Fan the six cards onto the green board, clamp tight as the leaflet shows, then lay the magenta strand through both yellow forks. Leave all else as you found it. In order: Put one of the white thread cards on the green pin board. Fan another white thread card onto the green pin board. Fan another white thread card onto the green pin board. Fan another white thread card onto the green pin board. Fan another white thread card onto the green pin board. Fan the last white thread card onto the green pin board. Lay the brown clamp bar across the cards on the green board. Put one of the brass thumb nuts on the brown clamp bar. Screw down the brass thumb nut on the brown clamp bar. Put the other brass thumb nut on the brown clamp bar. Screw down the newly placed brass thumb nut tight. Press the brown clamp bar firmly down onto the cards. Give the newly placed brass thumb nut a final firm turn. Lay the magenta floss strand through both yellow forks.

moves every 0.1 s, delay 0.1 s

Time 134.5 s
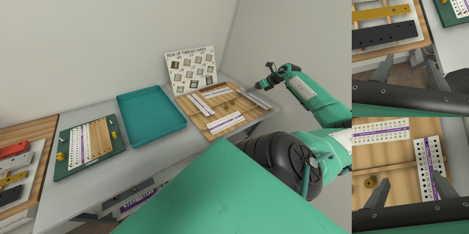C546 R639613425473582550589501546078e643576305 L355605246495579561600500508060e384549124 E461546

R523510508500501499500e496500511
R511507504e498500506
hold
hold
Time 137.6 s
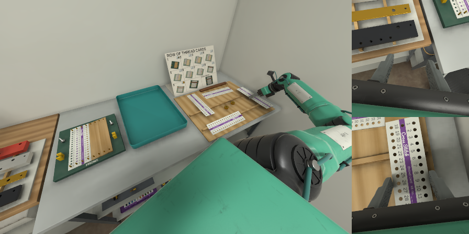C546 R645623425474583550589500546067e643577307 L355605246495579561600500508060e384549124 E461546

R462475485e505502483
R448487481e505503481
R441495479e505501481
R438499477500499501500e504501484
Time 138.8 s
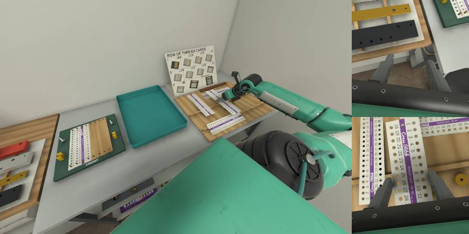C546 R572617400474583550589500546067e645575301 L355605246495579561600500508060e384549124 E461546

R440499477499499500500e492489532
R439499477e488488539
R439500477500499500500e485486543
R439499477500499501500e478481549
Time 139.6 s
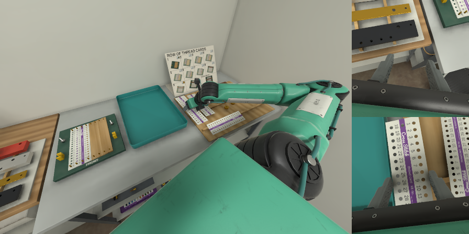C546 R519616382474583550588500547067e625558341 L355605246495579561600500508060e385548124 E461546

R440499478
R440499478e428471551
R440499478e421473544
R440499478e421478537
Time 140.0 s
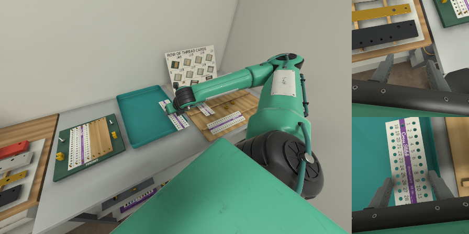C546 R493616373473583549588500548067e596545363 L355605246495579561600500508060e385548123 E461546

R440499477e418485528
R439499478500499500500e420489521
R440499478e422493513
R440499478e425496507
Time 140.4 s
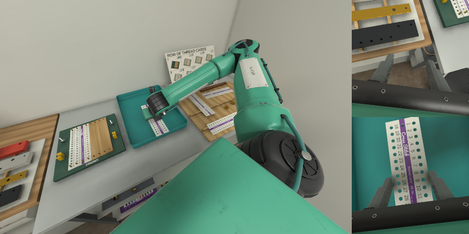C546 R467616363473583549588500548067e561541373 L355605246495579561600500508060e385548123 E461546

R440499478e427498501
R440499478e429499495
R440499478e433502491
R439500478500499501500e436504487
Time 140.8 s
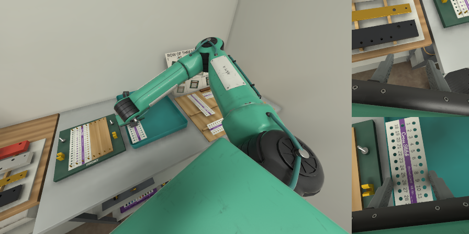C546 R441617354474583549588500548067e531540372 L356605246495579561600500508060e386548123 E461546

R440499479e438504482
R440499479e441506479
R440499478e444507476
R441498479501499501500
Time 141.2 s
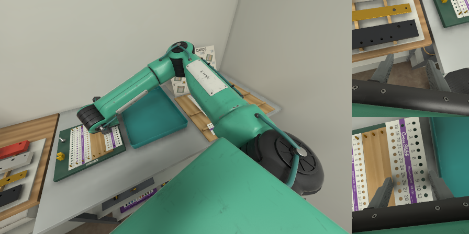C546 R414617345473583548588500548067e505542363 L356605246495579561600500508060e386548123 E461546

R443499480
R451503483
R463508488
R479514494
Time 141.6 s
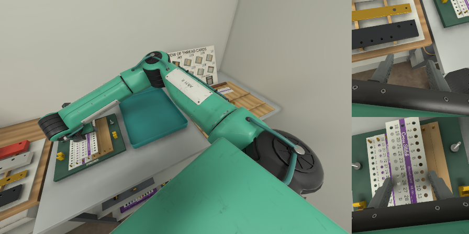C546 R393619337473583549587500549067e488547352 L356605246495579561600500508060e386548124 E461546

R492518498
R499512500
R501504501
hold
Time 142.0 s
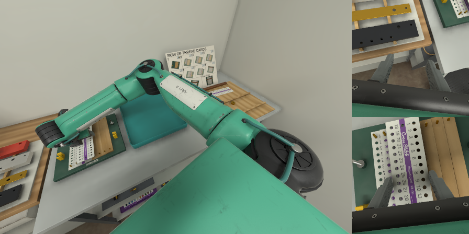C546 R390624336472583549587500549067e485551350 L356605246495579561600500508060e386548123 E461546

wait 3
R502498501
R503498501
hold
hold
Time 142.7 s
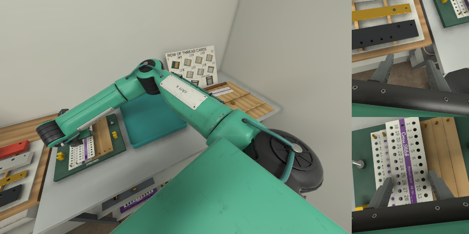C546 R391624337472583549587500549067e485551350 L356605246495579561600500508060e386548123 E461546

hold
R502502500
R502504500500500501500
R502506500e499501499
R501507500500500500510
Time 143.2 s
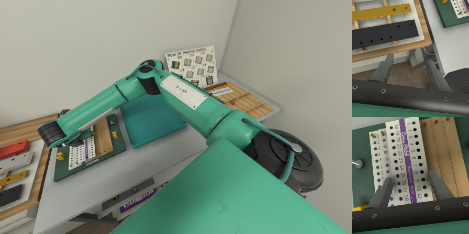C546 R391625337472583549587501549067e485551350 L356605246495579561600500508060e386548123 E461546

R501504499500499500508
hold
hold
hold
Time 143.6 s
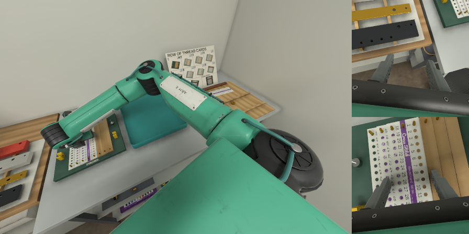C546 R391627337471583549587501550075e485551350 L356605246495579561600500508060e386548123 E461546

R501499500
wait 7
R501483500
R503467501500499500500
R515463505499493499500
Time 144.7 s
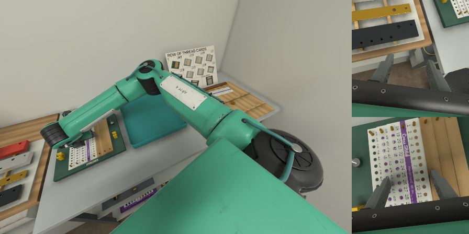C546 R391622337471583549587501550075e487548351 L356605246496579561600500508060e386548123 E461546

R529470510498485497500
R543482517498477496500
R553494521497470496500e568490537
R559501522496468495500
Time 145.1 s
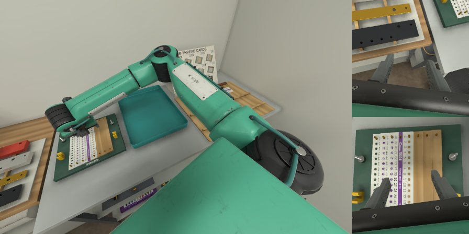C546 R404612342464585538571498570075e508541364 L356605246496579561600500508060e386548124 E461546

R559500521496467495500
R559500520497467494500
R560501521497467494500e573501513
R561501521497468494500
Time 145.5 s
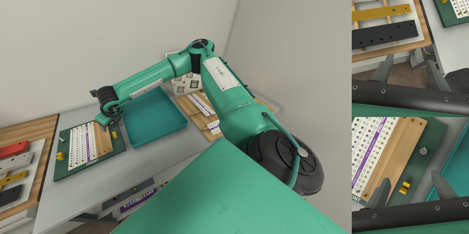C546 R428613351458589515530498595075e541541373 L356605246495579561600500508060e386548123 E461546

R561500522498468495500
R561500523500467495500
R561501523502467494500
R562501523503467494500e549507492
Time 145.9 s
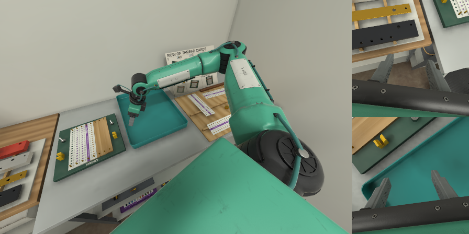C546 R454613360463593495483498598075e568544373 L355605246495579561600500508060e385548123 E461546

R562501524502467494500e546504490
R562500524502467494500
R562500524503467494500
R563501525503467494500
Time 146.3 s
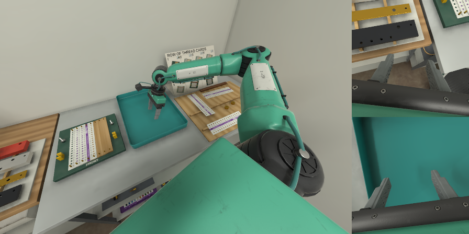C546 R480613370476596484439497579075e586547368 L355605246495579561600500508060e385548123 E461546

R563501526503467494500
R563501526505467496500e532505485
R562500526506467498500e532503483
R562500527506467499500
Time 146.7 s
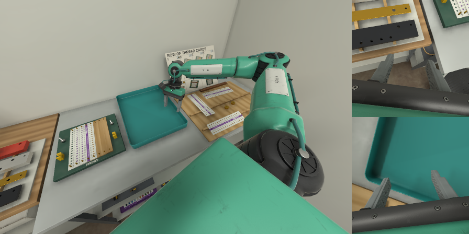C546 R506614381490598482409498541075e601550361 L355605246495579561600500508060e385548123 E461546

R561500527506467499503
R561500528506467499500
R561500527507468498500
R557501525506469498500
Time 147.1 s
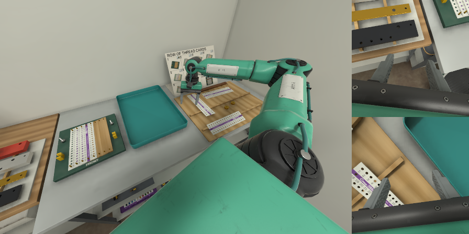C546 R531613392497599488400497494078e615554351 L355605246495579561600500508060e385548123 E461546

R550503523505472499500
R535508516504481499500
R521513509503490499500
R509509503
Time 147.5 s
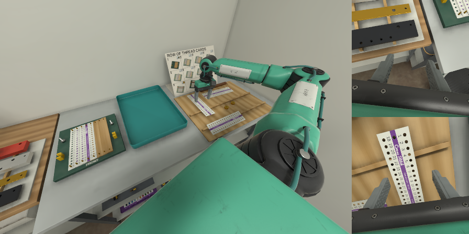C546 R549616401501600494408499461078e621556346 L355605246495579561600500508060e385548123 E461546

R503503501
hold
hold
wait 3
R499500499
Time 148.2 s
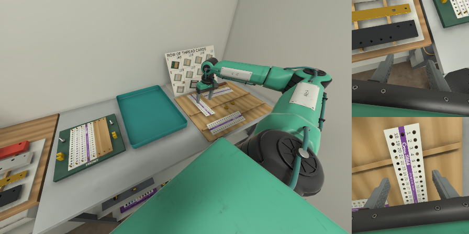C546 R550618401502600495409500459078e621556345 L355605246495579561600500508060e385548123 E461546

hold
R500499499
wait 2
R501511502
R502522504
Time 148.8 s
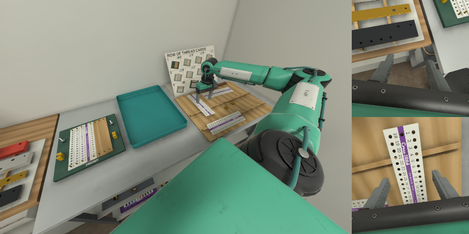C546 R550618401502600495409500459078e621556346 L355605246495579561600500508060e385548123 E461546

R502523504
R501519502
R500516500500500500500
R501514499
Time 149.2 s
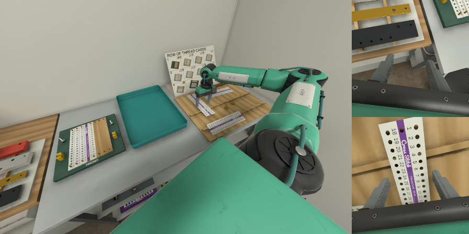C546 R550628403502600495409500459078e620557347 L355605246495579561600500508060e385548123 E461546

R501508500
hold
hold
R500499499500500500480
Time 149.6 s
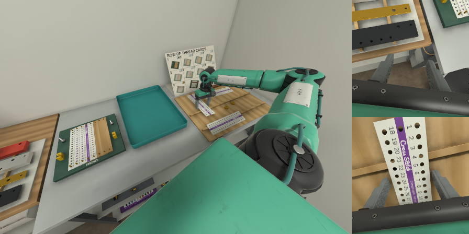C546 R551631403502600495409500459078e619557347 L355605246495579561600500508060e385548123 E461546

hold
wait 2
R501499499
hold
hold
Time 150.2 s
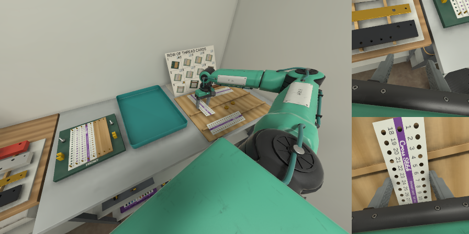C546 R551631403502600495409500459067e619557347 L355605246495579561600500508060e385548123 E461546

hold
R500483499
R496468498500502500500
R482466492500510500500
R465474486500519499500e485490513 Le499501502
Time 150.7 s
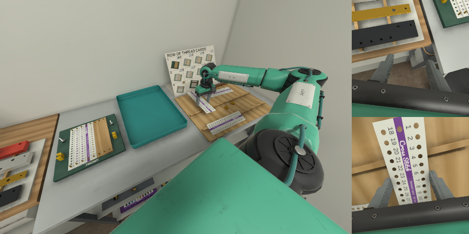C546 R547621402502600495406500465067e619556348 L355605246495579561600500508060e385548123 E461546

R450486481500527499500
R442494479501532500500
R441500477501533500500
R441499477501533501500e463489524
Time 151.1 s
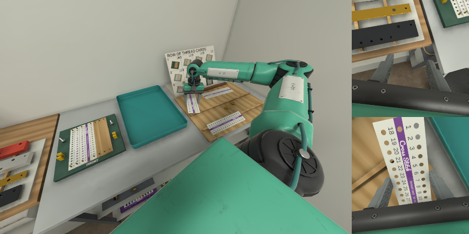C546 R524618394501600495400501508067e608552357 L355605246495579561600500508060e385549123 E461546

R440499476500533501500
R440498477501533501500
R441500477501533500500
R441500477501534500500
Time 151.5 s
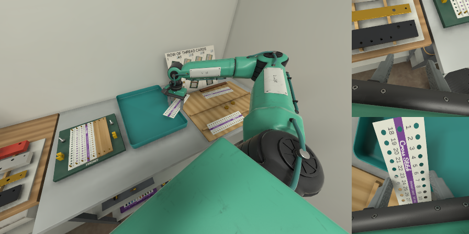C546 R498618384499600497416501554067e589548367 L355605246495579561600500508060e385549123 E461546

R441499477500534500500e445490517
R441499478500533500500
R440498478501533500500
R441499478501533500500
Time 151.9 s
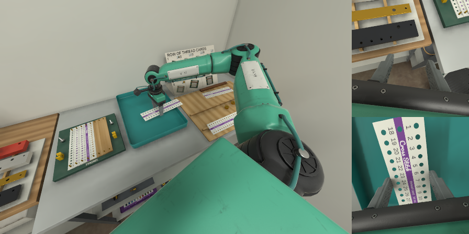C546 R473617375498600498452501587067e565544373 L355604246495579561600500508060e385548123 E461546

R442500478501534500500
R441499478501534500500e437494499
R442499477501533500500e436494495
R441499477501533500500e437497491
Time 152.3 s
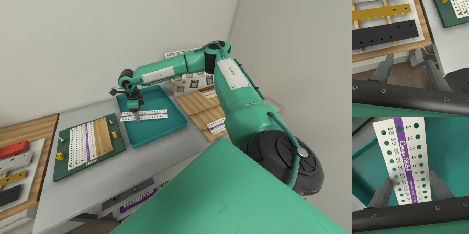C546 R447618365499600500499500600067e538542373 L356605246495579561600500508060e386548123 E461546

R442500478500533500500e438500487
R442500478500533500500
R441499478501533500500
R441499478501533500500
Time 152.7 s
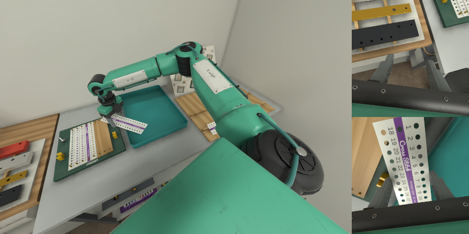C546 R421618356500600500546500589067e512543366 L356605246495579561600500508060e386548123 E461546

R442499478501533500500
R445499480501532500500
R453503483501528500500
R465508487500522501500
